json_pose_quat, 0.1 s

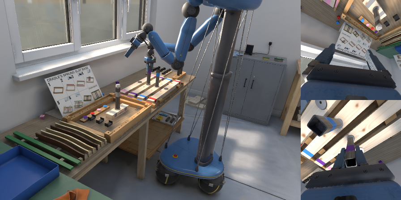R 516 93 174, 0 0 -100, 22 98 0, 30. L 387 476 401, 44 37 -82, -65 76 0, 94. Base. Camera -824 1576 790, 60 -68 -41, -73 -68 7
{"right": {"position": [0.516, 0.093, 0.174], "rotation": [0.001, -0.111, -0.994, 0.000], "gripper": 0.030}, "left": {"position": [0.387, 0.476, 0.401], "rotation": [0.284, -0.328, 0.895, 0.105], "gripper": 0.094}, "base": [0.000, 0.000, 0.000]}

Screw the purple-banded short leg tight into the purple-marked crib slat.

{"right": {"position": [0.516, 0.093, 0.176], "rotation": [0.001, -0.348, -0.937, 0.000], "gripper": 0.000}, "left": {"position": [0.386, 0.475, 0.401]}}
